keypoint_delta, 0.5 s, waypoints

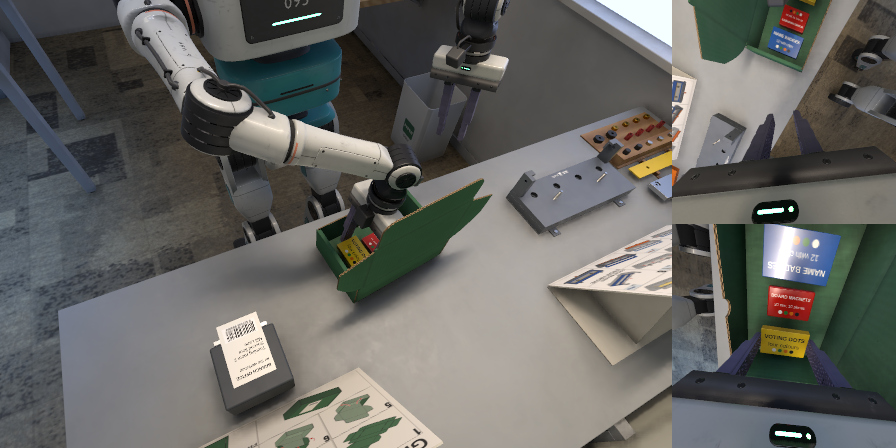R 88 705 392, -18 98 -11, 52 0 -85, 82. L 286 537 612, 8 99 -12, -87 12 47, 35. Base. Camera 749, 5 83 55, 100 -6 0

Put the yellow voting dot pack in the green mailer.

R500522500492501512510501488 L500500500499501498499501499
